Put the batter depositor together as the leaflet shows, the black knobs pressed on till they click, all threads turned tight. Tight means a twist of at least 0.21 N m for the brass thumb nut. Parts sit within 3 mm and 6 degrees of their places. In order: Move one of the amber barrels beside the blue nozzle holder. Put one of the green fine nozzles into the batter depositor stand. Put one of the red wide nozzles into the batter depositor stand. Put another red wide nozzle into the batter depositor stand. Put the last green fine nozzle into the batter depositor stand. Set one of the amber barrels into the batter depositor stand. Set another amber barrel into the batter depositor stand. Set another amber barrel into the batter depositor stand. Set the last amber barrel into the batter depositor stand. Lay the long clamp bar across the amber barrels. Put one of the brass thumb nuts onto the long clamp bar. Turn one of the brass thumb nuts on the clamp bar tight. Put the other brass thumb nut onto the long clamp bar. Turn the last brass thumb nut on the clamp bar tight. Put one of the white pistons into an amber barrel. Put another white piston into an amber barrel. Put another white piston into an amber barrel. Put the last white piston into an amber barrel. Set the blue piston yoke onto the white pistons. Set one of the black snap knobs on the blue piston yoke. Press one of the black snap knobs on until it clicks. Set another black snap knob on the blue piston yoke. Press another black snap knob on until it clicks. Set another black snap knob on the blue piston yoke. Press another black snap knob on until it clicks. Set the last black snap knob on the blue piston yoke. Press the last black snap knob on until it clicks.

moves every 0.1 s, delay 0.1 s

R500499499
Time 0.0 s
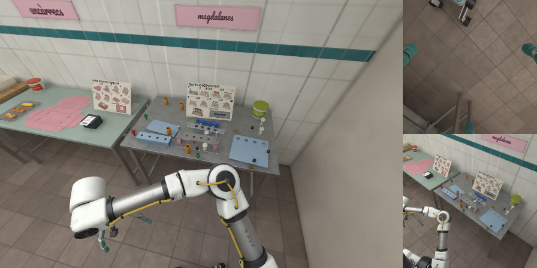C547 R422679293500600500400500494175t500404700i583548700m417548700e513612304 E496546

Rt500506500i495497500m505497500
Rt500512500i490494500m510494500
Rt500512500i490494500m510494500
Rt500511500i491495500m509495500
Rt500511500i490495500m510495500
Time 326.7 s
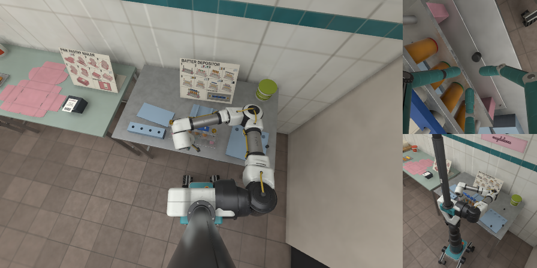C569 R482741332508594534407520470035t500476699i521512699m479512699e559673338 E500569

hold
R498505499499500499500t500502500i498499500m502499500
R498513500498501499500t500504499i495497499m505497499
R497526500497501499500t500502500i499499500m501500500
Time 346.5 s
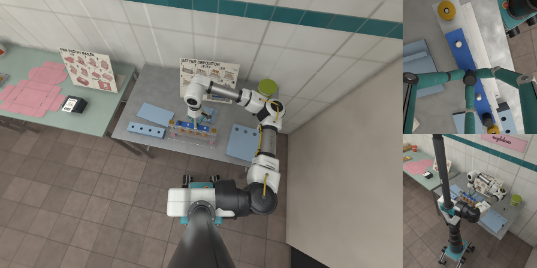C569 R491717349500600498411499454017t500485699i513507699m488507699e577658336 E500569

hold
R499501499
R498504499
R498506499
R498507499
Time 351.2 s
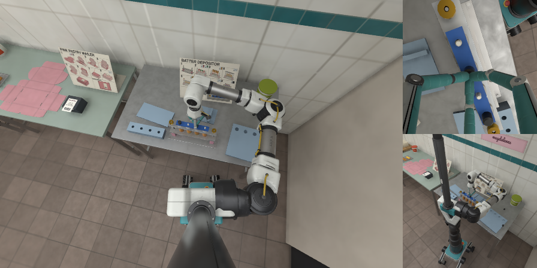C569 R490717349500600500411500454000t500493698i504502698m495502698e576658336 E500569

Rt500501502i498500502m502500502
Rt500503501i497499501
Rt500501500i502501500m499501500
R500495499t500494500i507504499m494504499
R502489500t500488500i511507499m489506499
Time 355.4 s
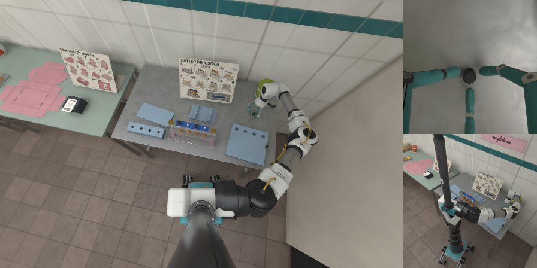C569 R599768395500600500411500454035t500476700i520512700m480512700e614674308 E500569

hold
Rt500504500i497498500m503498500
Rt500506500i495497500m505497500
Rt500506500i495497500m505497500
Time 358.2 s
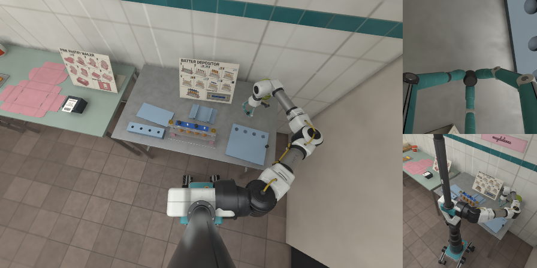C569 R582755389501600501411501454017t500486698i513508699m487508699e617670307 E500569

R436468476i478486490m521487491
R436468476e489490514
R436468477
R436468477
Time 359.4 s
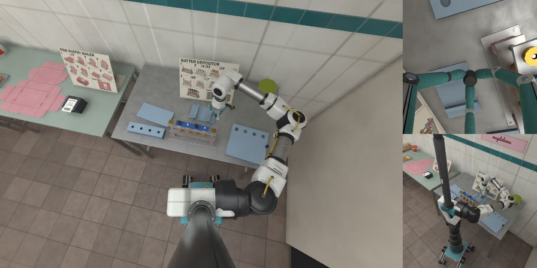C569 R520724367501600500411501454016t500486699i513508699m488507699e597661326 E500569

R435469477
R434475476
R434484475499500501500
R437497476
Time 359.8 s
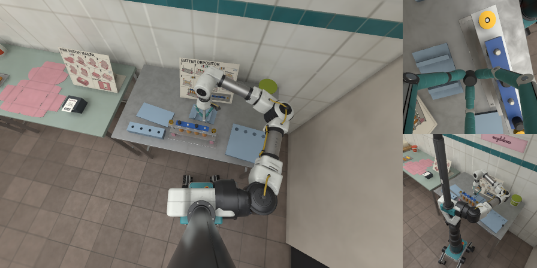C569 R500715360501600500411501454016t500486699i513508699m488507699e582657334 E500569

R443507479498500502500
R456512484
R469511489499500502500
R483507493
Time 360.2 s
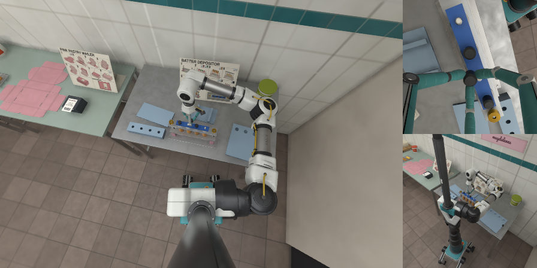C569 R481716354500600498411499454016t500486699i513508699m488507699e567658339 E500569

Ri479485490m521488491
hold
hold
hold
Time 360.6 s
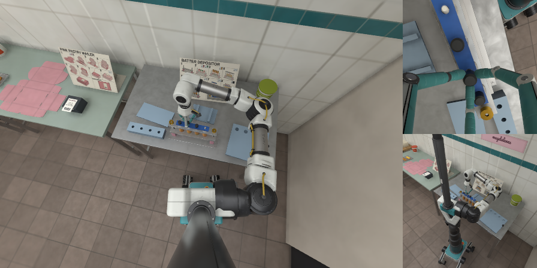C569 R477718352499600498411498454016t500486699i513507699m488508699e565659339 E500569

hold
hold
Ri478487490m520486491
R499500499
hold
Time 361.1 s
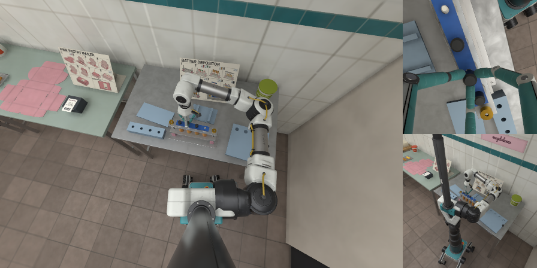C569 R477718352498600498411498454016t500486699i513507699m488508699e565659339 E500569

hold
R499501499
R499503499501500499500
R498505499501500498500
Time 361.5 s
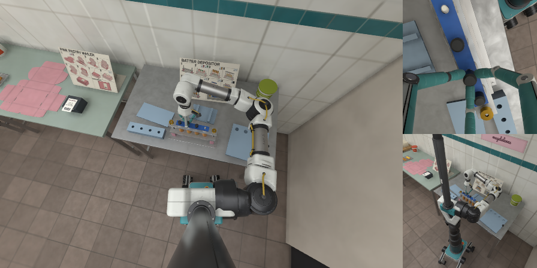C569 R477718352498600498411498454016t500485699i513507699m488507699e565660339 E500569

R498506499i478488490m520486491
R498506499501500499500
R499507499
R499506499t500513496i483491494m515490494
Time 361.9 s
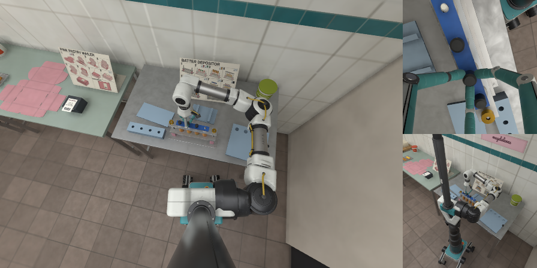C569 R477720352500600499411500454016t500485699i512507699m488507699e564660339 E500569

R499504499t500504499i494497498m505497498
Rt500499500i501500500m500501500
Rt500499500i501500500m499501500
Rt500498500i501500500m499501500
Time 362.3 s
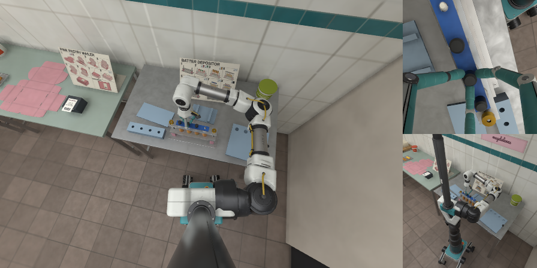C569 R477722352500600499411500454020t500484699i514508699m486508699e564661339 E500569

Rt500498500i501501500m498501500
Rt500497500i502501500m498501500
Rt500499500
Rt500499500i502501500m498501500
Rt500499500
hold
R499497498t500499500i501501500m499500500
R499495498
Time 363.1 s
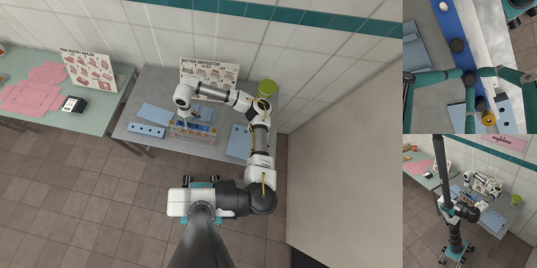C569 R477722353500600499411500454027t500480699i517510699m483510699e564661339 E500569

R499492499
R499491499
R499491499
R498492498
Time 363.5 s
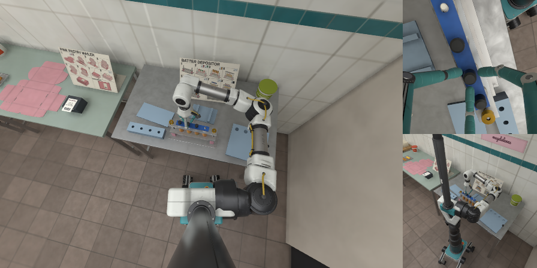C569 R477720353500600500411500454029t500479699i518511699m482510699e564660339 E500569

R498492498
R498492499
R498494499501500500500
hold
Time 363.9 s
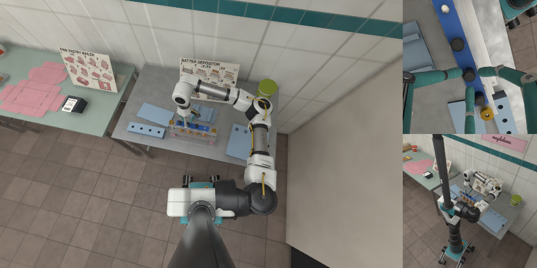C569 R477718352500600500411500454029t500479699i518511699m482510699e564659339 E500569

hold
hold
Rt500502500i498499500m502499500
R499499500500500499500t500504500i496498500m504498500
Ri496498500
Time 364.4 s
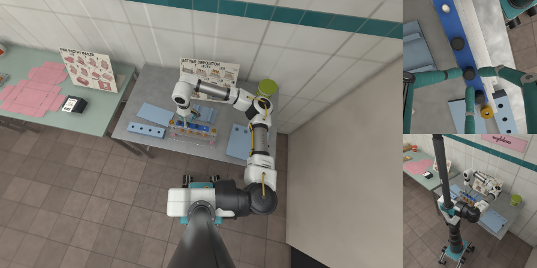C569 R477717352500600500411500454028t500480699i518510699m482510699e564658339 E500569

Rt500504500i496498500m504498500
Rt500504500i496497500m503498500
Rt500504500i496497500m503498500
R499502499t500504500i496497500m503498500
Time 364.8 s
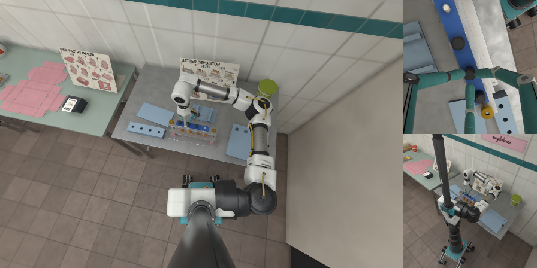C569 R477717353500600500411500454016t500486699i512507699m487507699e563658339 E500569

R499506499t500504500i496498500m503498500
R499509499t500504500i496498500m503498500
R499509499t500504500i496498500m503498500
R499508499t500504500i500500501m504498500
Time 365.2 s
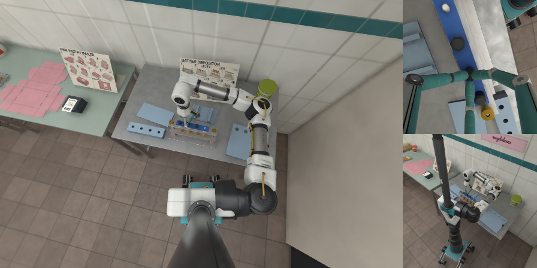C569 R477718353500600500411500454007t500491699i508505699m491505699e563659340 E500569

R499507500t500499500
R498500500t500504498i493496497m506496497
R498494500t500506497i491494496m508495496
R499492499
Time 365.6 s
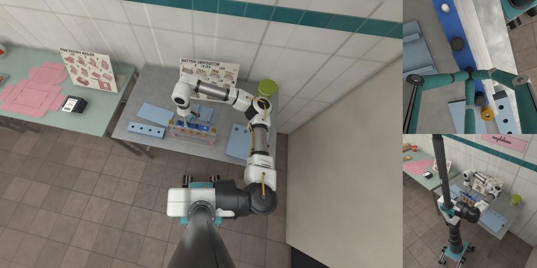C569 R477718353500600500411500454006t500491699i509505699m492504699e563659340 E500569

R499493499t500504499
Rt500505499i493496498m507496498
Rt500498502i501501502m499501502
Rt500501502i498499502m501499502
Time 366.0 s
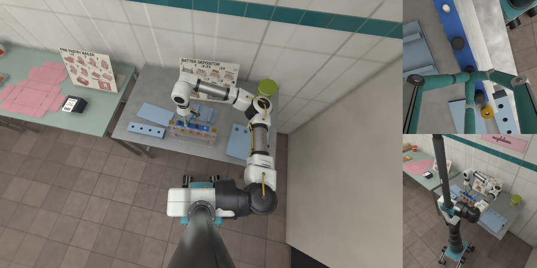C569 R477717353500600500411500454000t500494698i505503698m495503698e563658340 E500569

Rt500503501i496498501m503499501
Rt500505500m504498500
R500495498t500501499i499500499m501500499
R502490498t500492499i507504498m493504499
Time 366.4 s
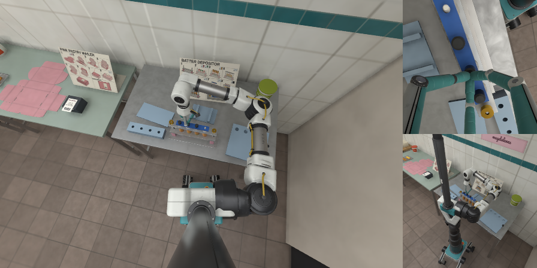C569 R477716353500600500411500454000t500494701i505503701m495503701e563658340 E500569

R513487496t500484499i513508498m486508499
R529489494t500484500i514508500m486508500e532486494
R546493490i509505500e552486488
R559498488e561491483
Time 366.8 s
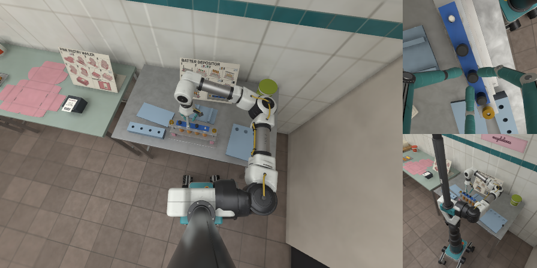C569 R483713352500600500411501454032t500477700i519511700m481511700e567656339 E500569

R565502487e567499477
R568505486499500500500
R567508487
R566512486
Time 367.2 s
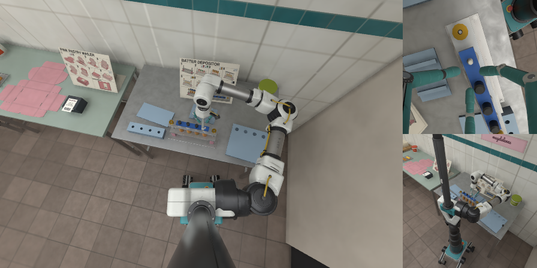C569 R503714348500600501411500454035t500476700i521512699m479512700e587654332 E500569

R566515486
R565517486
R565519487
R564521487
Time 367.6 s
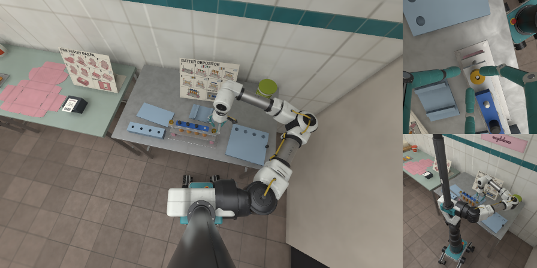C569 R525720344499600500411500454035t500476700i521512699m479512700e607657320 E500569

R563524487
R563525487
R563526487
R562526487
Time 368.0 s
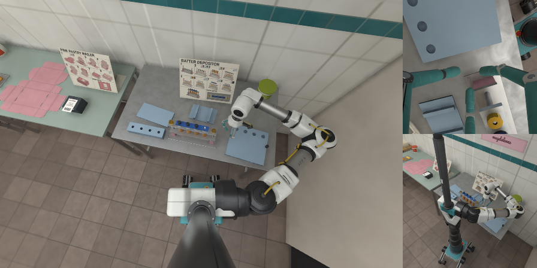C569 R546728340500600500411500454035t500476700i521512699m479512700e623660303 E500569

R562526487
R562527487
R563527487
R563526488
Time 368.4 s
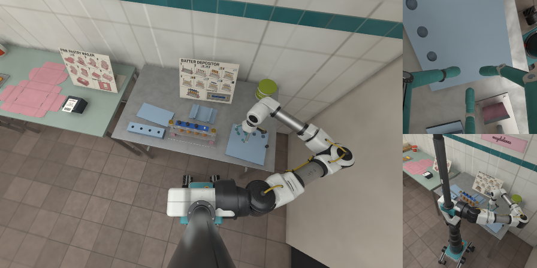C569 R566737336500600500411500454035t500476700i521512699m479512700e634660284 E500569

R563526488
R563526487
R563526487
R563526487
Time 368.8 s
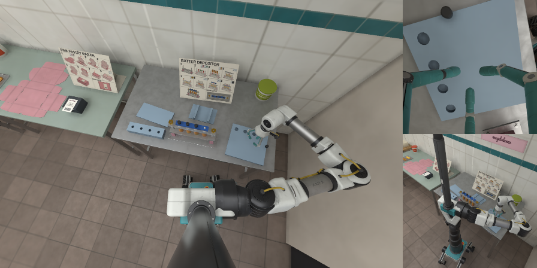C569 R586746333500600500411500454035t500476700i521512699m479512700e640658266 E500569

R560525488
R556523489
R545518491
R532512493
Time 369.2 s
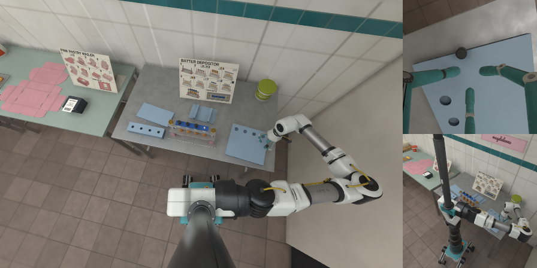C569 R606754330500600500411499454035t500476700i521512699m479512700e642655254 E500569

R519507495
hold
hold
hold
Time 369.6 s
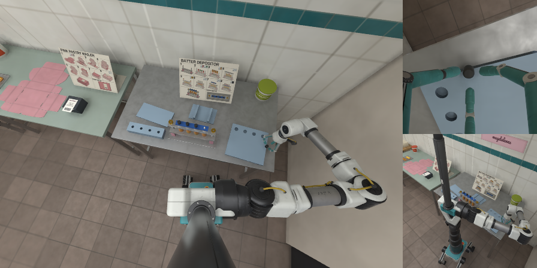C569 R613757328500600500411500454035t500476700i521512699m479512700e642653250 E500569

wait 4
R497498500
hold
hold
hold
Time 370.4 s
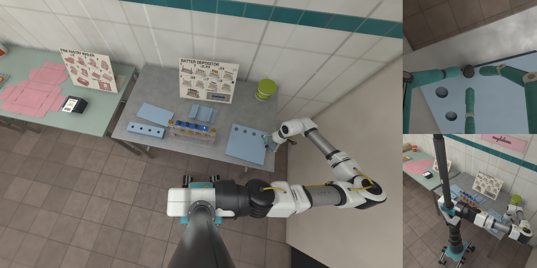C569 R612757328500600500411500454035t500476700i521512699m479512700e642653250 E500569

R499499499
hold
R499500499
R499504500
R499509500
R499516500
R499519500
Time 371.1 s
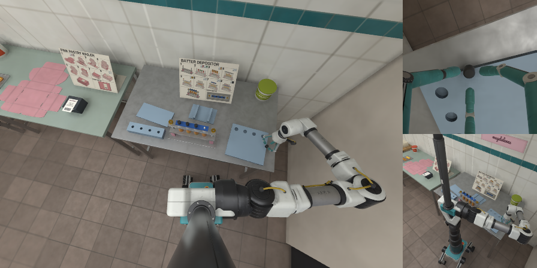C569 R612758329500600500411500454035t500476700i521512699m479512700e642654251 E500569

R499517500
R499513500501500500500
hold
R498503498
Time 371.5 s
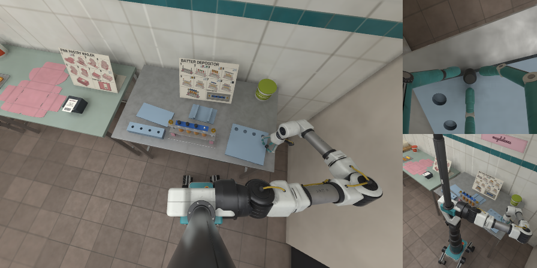C569 R612764329500600500411500454035t500476700i521512699m479512700e641655253 E500569

hold
Rt500504500i497498500m504497500
Rt500505500i496498500m505497500
Rt500505500i496498500m505497500
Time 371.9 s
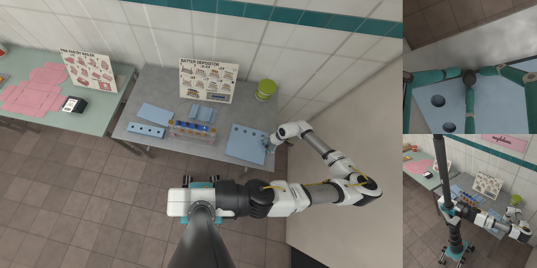C569 R612765329500600500411500454033t500477700i520512699m480511700e642655253 E500569

Rt500505500i496498500m505497500
Rt500504500i496498500
Ri498499500m503498499
Rt500509497i490494496m511493495
